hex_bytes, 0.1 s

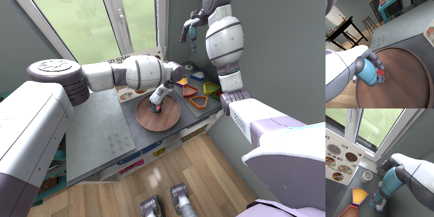R 160 349 715, 1 100 0, -37 1 93, 119, tips 21 -14 152, 30 130 154, 6 130 155. L -33 582 397, 0 100 0, 67 0 74, 19, tips 20 -36 154, 34 -74 155, 8 -76 155. Base. Head -22 56. Camera 673, 0 83 55, 100 0 0

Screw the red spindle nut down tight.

800800800800800800000800800800800800800800800800800806800800800800D7B800800800800800800800800800800800800800800
